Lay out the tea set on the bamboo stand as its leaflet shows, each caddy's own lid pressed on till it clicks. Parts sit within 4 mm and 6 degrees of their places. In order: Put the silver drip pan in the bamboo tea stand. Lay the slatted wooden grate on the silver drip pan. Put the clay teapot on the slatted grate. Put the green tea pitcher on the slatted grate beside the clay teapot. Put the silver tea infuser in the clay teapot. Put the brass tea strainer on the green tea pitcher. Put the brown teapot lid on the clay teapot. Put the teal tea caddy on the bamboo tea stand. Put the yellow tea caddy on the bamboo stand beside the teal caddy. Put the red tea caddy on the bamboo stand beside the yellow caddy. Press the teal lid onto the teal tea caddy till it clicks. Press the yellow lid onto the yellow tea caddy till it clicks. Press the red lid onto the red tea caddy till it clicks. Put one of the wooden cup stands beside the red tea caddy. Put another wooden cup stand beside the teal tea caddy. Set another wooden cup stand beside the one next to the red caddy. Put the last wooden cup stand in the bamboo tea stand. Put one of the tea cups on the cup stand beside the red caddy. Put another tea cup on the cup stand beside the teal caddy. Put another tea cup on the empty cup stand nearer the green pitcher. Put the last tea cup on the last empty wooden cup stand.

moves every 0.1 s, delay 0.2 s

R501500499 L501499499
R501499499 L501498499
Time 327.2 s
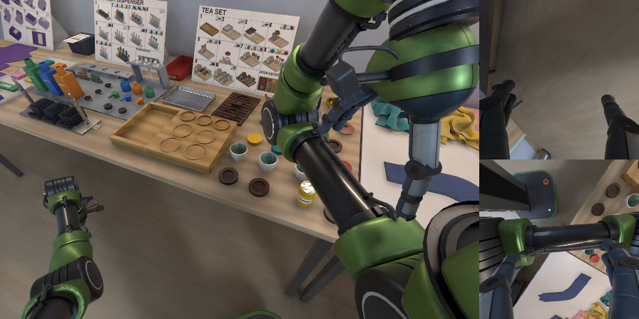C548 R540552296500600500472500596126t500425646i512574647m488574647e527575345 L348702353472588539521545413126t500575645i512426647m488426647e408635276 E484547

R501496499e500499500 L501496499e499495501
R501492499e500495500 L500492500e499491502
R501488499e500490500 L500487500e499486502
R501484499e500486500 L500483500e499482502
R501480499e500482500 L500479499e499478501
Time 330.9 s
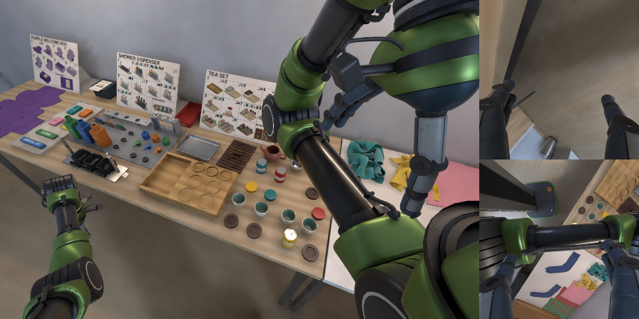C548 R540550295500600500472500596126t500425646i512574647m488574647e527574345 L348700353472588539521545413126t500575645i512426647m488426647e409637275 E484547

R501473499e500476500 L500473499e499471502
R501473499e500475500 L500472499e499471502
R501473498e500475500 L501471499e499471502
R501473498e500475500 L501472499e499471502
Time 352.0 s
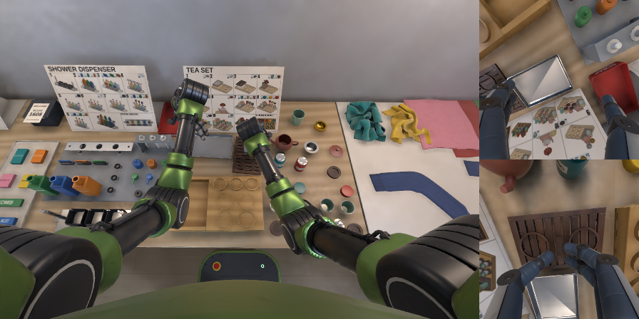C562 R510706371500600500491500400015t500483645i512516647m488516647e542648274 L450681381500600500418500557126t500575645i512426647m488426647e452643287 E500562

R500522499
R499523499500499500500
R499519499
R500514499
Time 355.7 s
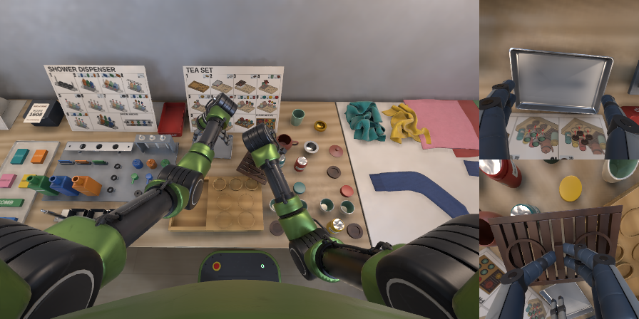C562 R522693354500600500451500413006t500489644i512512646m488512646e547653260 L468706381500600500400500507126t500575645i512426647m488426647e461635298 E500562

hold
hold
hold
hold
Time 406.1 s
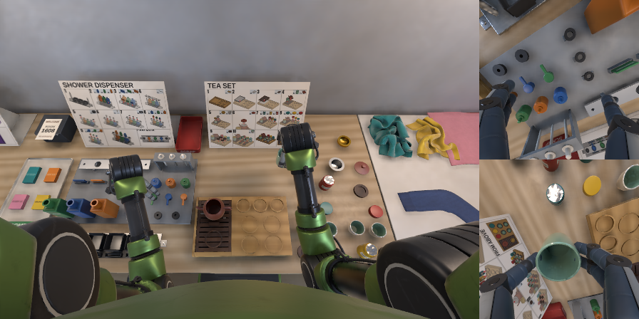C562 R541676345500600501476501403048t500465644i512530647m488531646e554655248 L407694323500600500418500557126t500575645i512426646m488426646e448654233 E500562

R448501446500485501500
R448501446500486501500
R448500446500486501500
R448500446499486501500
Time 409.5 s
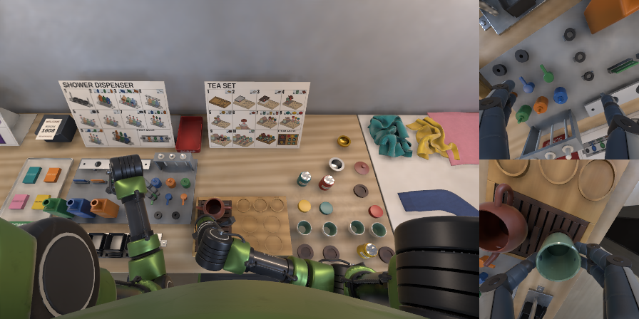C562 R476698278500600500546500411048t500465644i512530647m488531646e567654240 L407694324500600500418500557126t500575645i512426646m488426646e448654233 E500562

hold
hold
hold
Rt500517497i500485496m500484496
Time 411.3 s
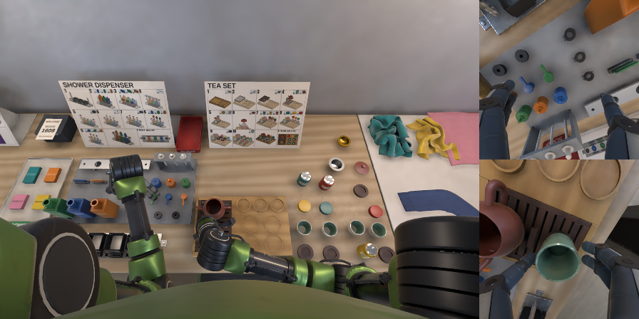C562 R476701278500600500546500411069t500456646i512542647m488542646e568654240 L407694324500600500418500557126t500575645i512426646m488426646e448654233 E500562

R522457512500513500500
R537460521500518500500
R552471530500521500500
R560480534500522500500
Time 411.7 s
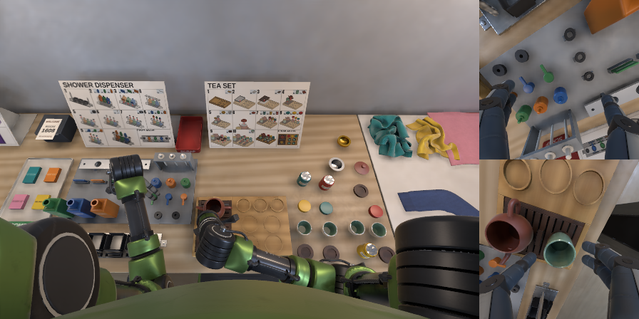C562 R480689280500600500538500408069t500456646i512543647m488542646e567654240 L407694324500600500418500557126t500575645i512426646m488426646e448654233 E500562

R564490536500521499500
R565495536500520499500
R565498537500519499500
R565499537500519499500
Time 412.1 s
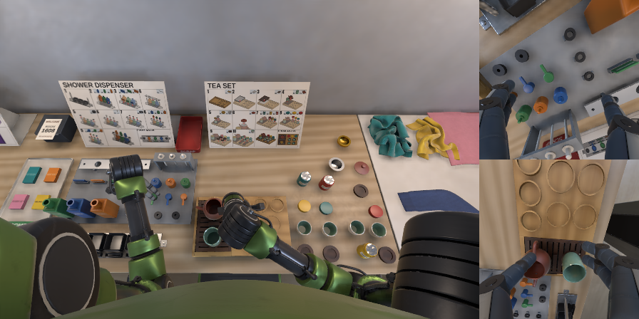C562 R498682291499600500516500401069t500456646i512543647m488542646e572653234 L407694324500600500418500557126t500575645i512426646m488426646e448654233 E500562

R565500537501519499500
R565500538501519499500
R565501538501519499500
R565500538501519499500
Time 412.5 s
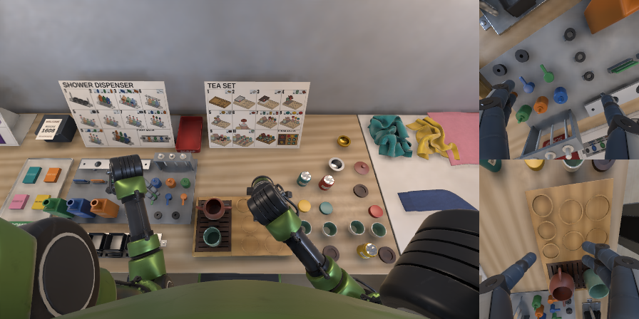C562 R518682303499600499495499400069t500456646i512543647m488542646e573651225 L407694324500600500418500557126t500575645i512426646m488426646e448654233 E500562

R565501538501519499500
R565501538501519499500
R565501538501519499500
R566500538501519499500
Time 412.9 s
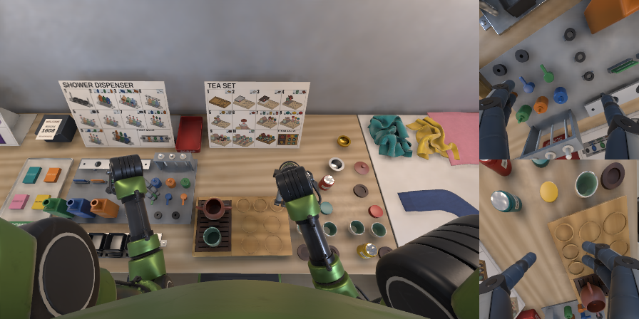C562 R539682316499600499474499403069t500456646i512543647m488542646e564652221 L407694324500600500418500557126t500575645i512426646m488426646e448654233 E500562

R566500538500519499500
R566500538500519499500
R566500538500519499500
R565500538501519499500
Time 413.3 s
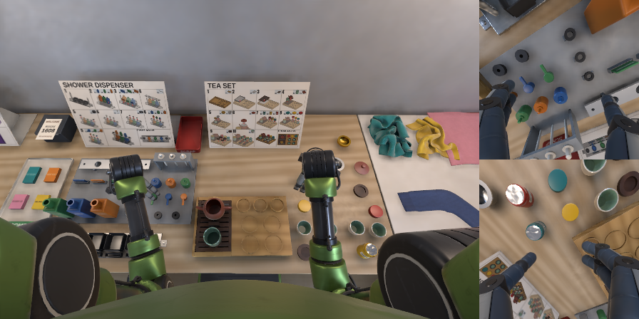C562 R560682328499600500455499411069t500456646i512543647m488542646e556654229 L407694324500600500418500557126t500575645i512426646m488426646e448654233 E500562

R565501538501519499500
R565504538500519499500
R564510538500521499500
R562518536500522499500
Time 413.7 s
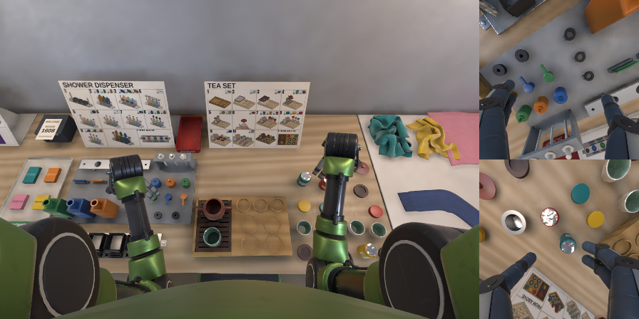C562 R577682339499600500439499421069t500456646i512543647m488542646e555655244 L407694324500600500418500557126t500575645i512426646m488426646e448654233 E500562

R555531532500524498500
R545542526501524498500
R530544517501520499500
R517538509501514499500
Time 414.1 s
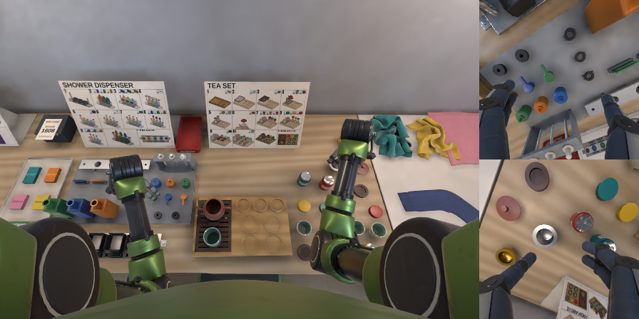C562 R599689352499600499420499440070t500456646i512543647m488542646e560653259 L407694323500600500418500557126t500575645i512426646m488426646e448654232 E500562

R507525504501508499500
hold
hold
hold
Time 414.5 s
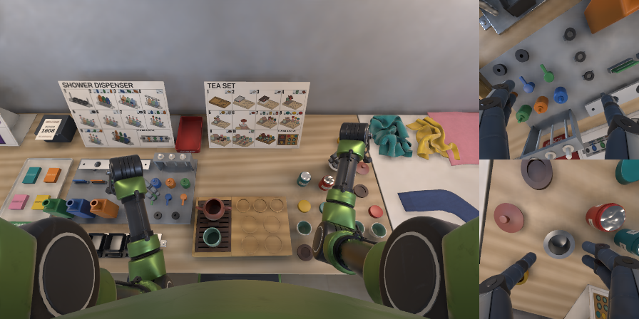C562 R605700355499600500412499453070t500456646i512543647m488542646e562652265 L407694323500600500418500557126t500575645i512426646m488426646e448654232 E500562

R500500499
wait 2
R500503499t500493500i500507500m500508500
R499507499
R499514499i500506500m500506500
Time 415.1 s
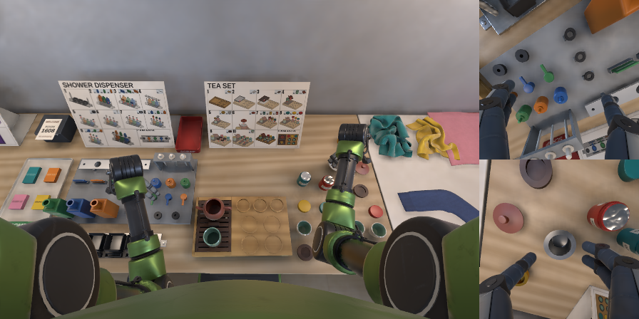C562 R605701355500600500411500454070t500456646i512543647m488542646e562652265 L407694323500600500418500557126t500575645i512426646m488426646e448654232 E500562

R498520499499500500500
R499523499
R499522500
R499517500
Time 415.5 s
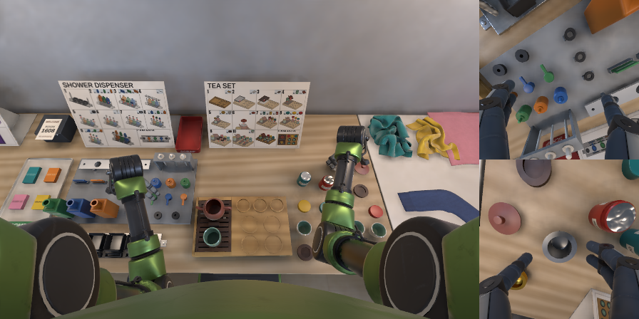C562 R605705355500600500411500454083t500449646i512549647m488549646e562652265 L407694323500600500418500557126t500575645i512426646m488426646e448654232 E500562

R499512499
hold
hold
R500500499
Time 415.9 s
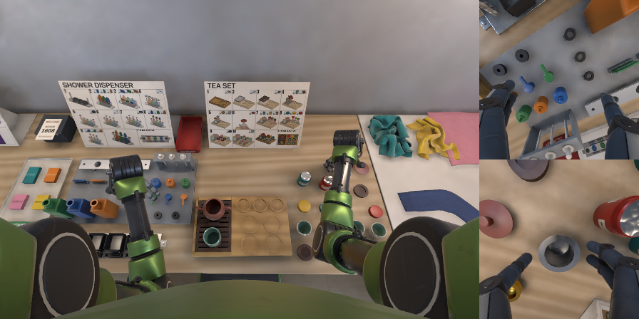C562 R605711355500600499411499454083t500449646i512549647m488549646e562652265 L407694323500600500418500557126t500575645i512426646m488426646e448654232 E500562

hold
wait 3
Rt500504500i500495500m500495500
hold
Rt500504500i500495500m500495500
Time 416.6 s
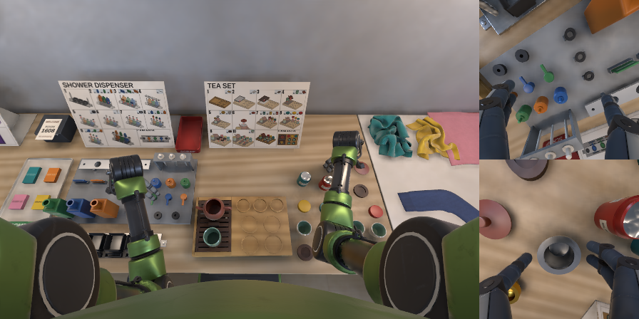C562 R605712355500600499411500454083t500449646i512549647m488549646e562652265 L407694323500600500418500557126t500575645i512426646m488426646e448654232 E500562

Rt500504500i500495500m500495500
Rt500504500i500495500m500495500
Rt500504500i500495500m500495500
Rt500504500i500495500m500495500
Rt500505500i500495500m500495500
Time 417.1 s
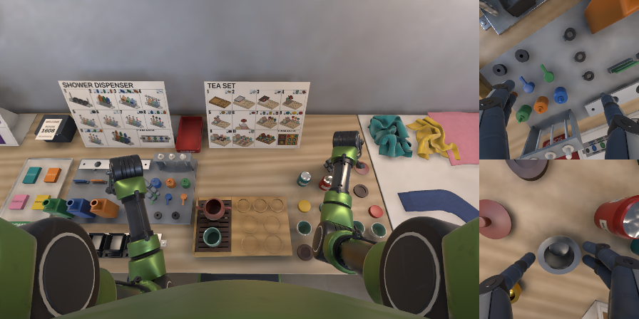C562 R605712355500600499411500454070t500455646i512542647m488542646e562652265 L407694323500600500418500557126t500575645i512426646m488426646e448654232 E500562

Rt500505500i500495500m500495500
Rt500505500i500495500m500495500
Rt500500499i500499500m500499500
Rt500509498i500494499m500493499
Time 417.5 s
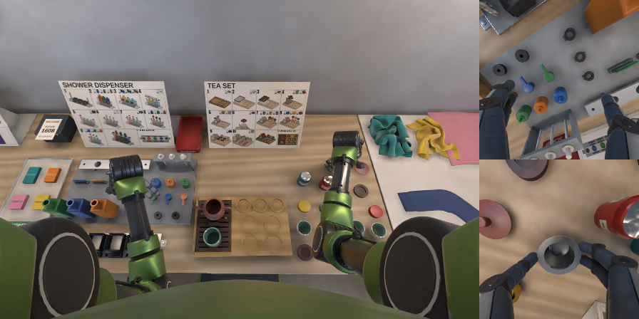C562 R605712355500600499411500454060t500460646i512537647m488537646e562652265 L407694323500600500418500557126t500575645i512426646m488426646e448654232 E500562

Rt500519496i500487498m500486498
Rt500526494i500481496m500481496
R500496499
R500491499i500480496m500478496
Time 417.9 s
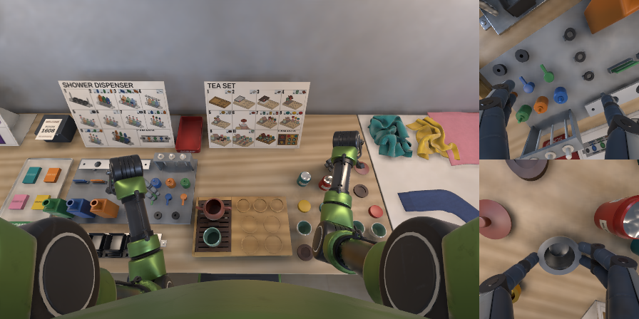C562 R605712355500600499411500454057t500462645i512536646m488537646e562652265 L407694323500600500418500557126t500575645i512426646m488426646e448654232 E500562

R499478499501499500500t500524495
R497462498501496500500
R492447496500493500500
R484438493500489500500
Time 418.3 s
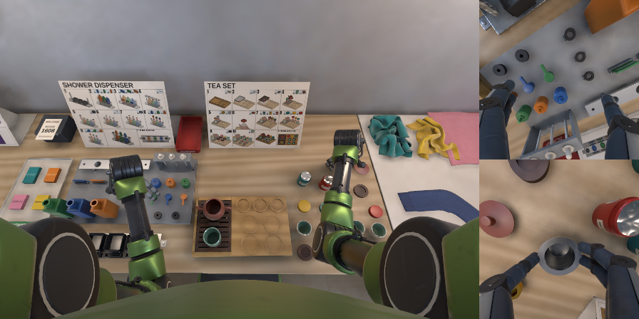C562 R604708355500600500412500453056t500463645i512535646m488536646e562652265 L407694323500600500418500557126t500575645i512426646m488426646e448654232 E500562

R472438488500487500500
R459445483500486500500
R448457478500486500500
R439470476500486500500
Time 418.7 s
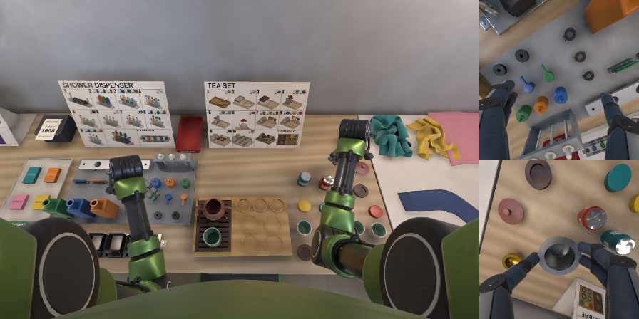C562 R599690353500600500418501443056t500463645i512535646m488536647e561652262 L407694323500600500418500557126t500575645i512426646m488426646e448654232 E500562

R435481473499486500500
R432491472499487501500
R431496471499488501500
R430499471500489501500
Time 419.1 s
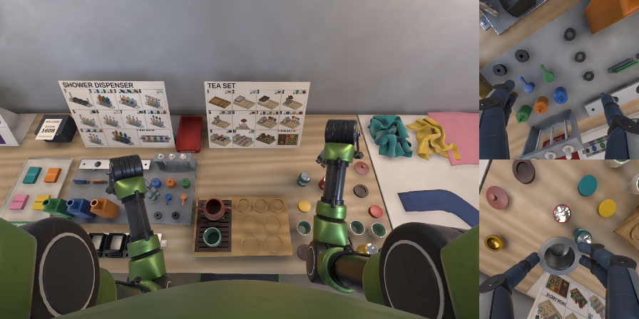C562 R580680346501600501427501431056t500463645i512535646m488536647e557654254 L407694323500600500418500557126t500575645i512426646m488426646e448654233 E500562

R430500471500489501500
R431501471500489501500
R431501472500489501500
R431501472499489501500
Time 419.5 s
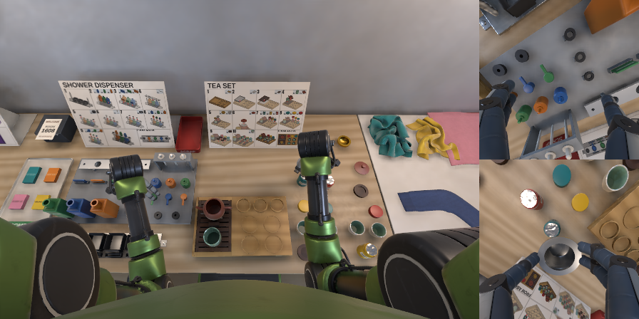C562 R558679337501600501437501423056t500463645i512535646m488536647e555655244 L407694323500600500418500557126t500575645i512426646m488426646e448654233 E500562

R430500472499489501500
R430500472499489501500
R430500471500489501500
R430501471500489501500
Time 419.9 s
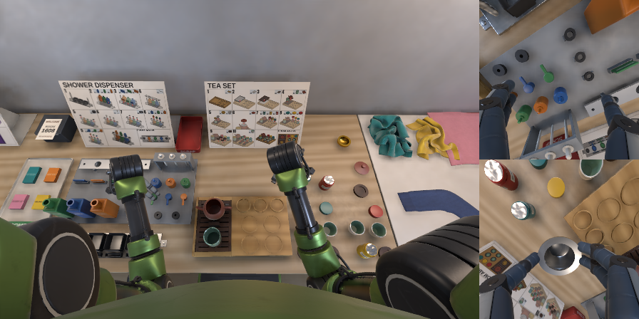C562 R536679328501600500447501415056t500463645i512535646m488536647e557655239 L407694324500600500418500557126t500575645i512426646m488426646e448654233 E500562

R430501471500489501500
R430501472500489501500
R430501472500489501500
R430501472499489501500
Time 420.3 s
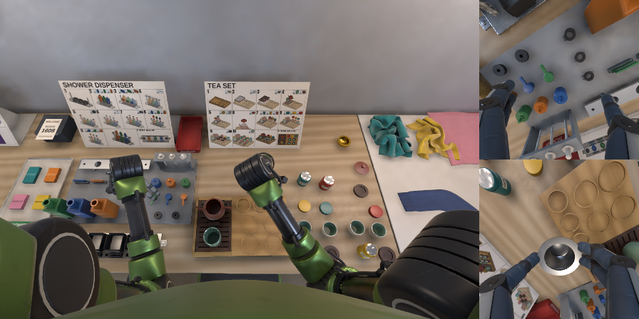C562 R514679319501600501457501410056t500463645i512535646m488536647e557655240 L407694324500600500418500557126t500575645i512426646m488426646e448654233 E500562

R430501471499489501500
R431502471499489501500
R438504474500490501500
R450505479500491501500
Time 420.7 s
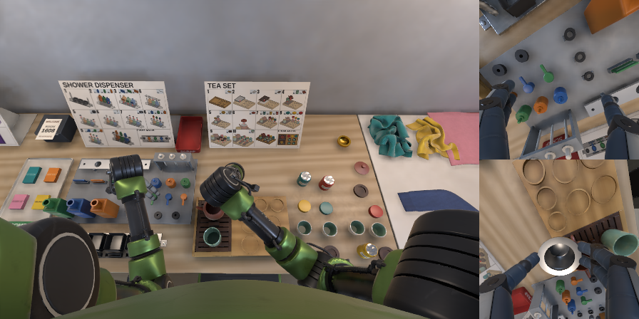C562 R492680311501600501469501405056t500463645i512535646m488536647e552655246 L407694324500600500418500557126t500575645i512426646m488426646e448654233 E500562

R466505486500494501500
hold
hold
hold
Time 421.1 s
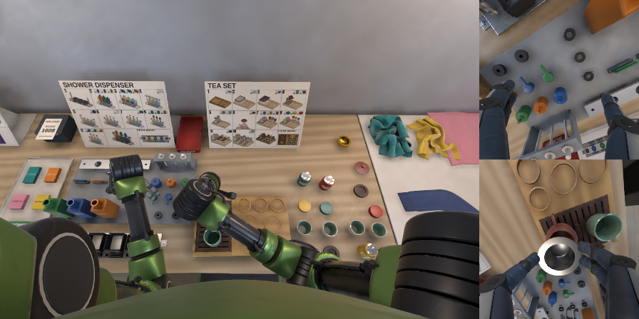C562 R476681305501600501478501403056t500463645i512535646m488536647e545654249 L407694324500600500418500557126t500575645i512426646m488426646e449654233 E500562

hold
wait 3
R501503498
R502506498
R503512497
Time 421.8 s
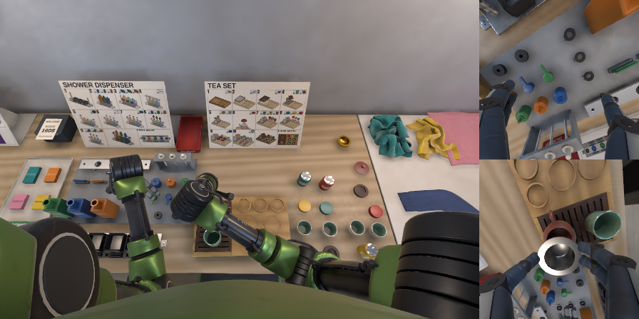C562 R475681304500600500478500402056t500463645i512535646m488536647e544654249 L407694324500600500418500557126t500575645i512426646m488426646e448654233 E500562

R504517497
R504520497
R503520498
R502518499
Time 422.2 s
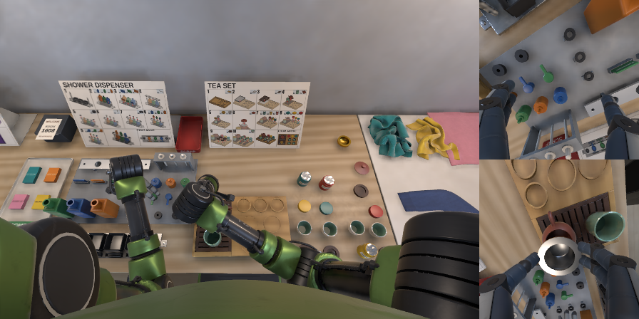C562 R476685304500600500478500402056t500463645i512535646m488536647e545654248 L407694324500600500418500557126t500575645i512426646m488426646e448654233 E500562

R501518499
R501518499
R501517499
R501514499
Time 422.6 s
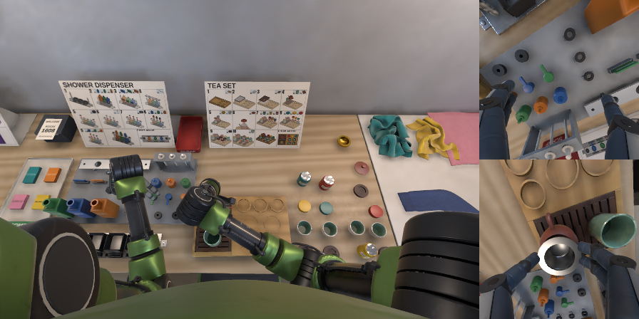C562 R476691304500600500478500402056t500463645i512535646m488536647e547654248 L407694324500600500418500557126t500575645i512426646m488426646e448654233 E500562

R501510499
hold
hold
hold
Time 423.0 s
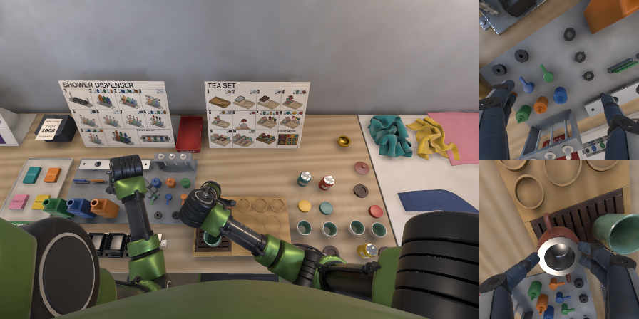C562 R476696304500600500478500402056t500463645i512535646m488536647e548654247 L407694324500600500418500557126t500575645i512426646m488426646e448654233 E500562

R500500499t500518497i500485497m500483497
Rt500506499i500495499m500494499
Rt500499500i500501500m500501500
Rt500498500i500502500m500502500
Rt500497500i500503500m500503500
Rt500497500i500504500m500504500
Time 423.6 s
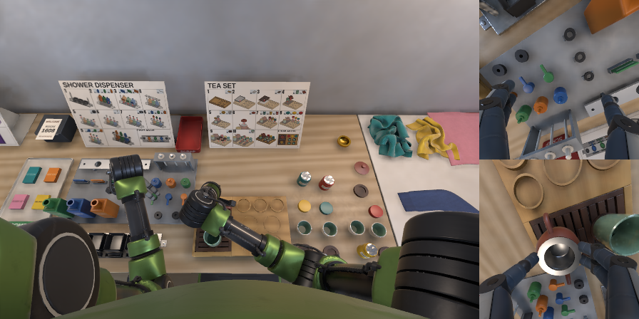C562 R476697304500600500478500402059t500461645i512536646m488537647e548654247 L407694324500600500418500557126t500575645i512426646m488426646e448654233 E500562

Rt500491500i500510500m500509500
Rt500493500m500507500
Rt500495501i500506500
hold
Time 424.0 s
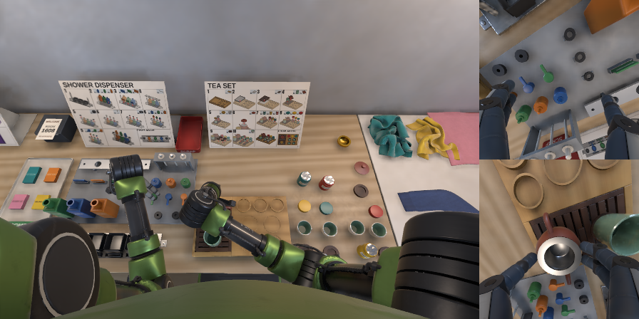C562 R476697304500600500478500402065t500458645i512539646m488541647e548654247 L407694324500600500418500557126t500575645i512426646m488426646e448654233 E500562

R501499499
R501494499
R503487500
R512477506500501500500
R524471513500503500500
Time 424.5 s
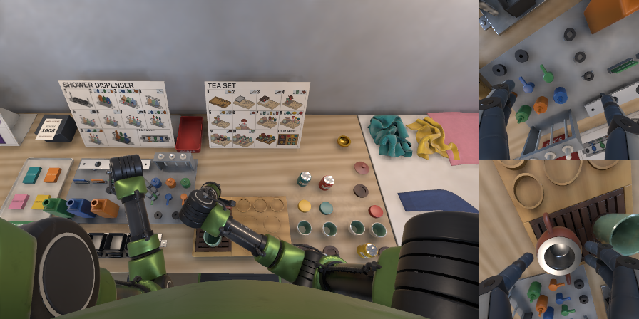C562 R476696304500600500478500402078t500451646i512547647m488546647e548654247 L407694324500600500418500557126t500575645i512426646m488426646e448654233 E500562

R540473522500505500500
R552480528500506500500
R561488533500506500500
R564494535500506500500
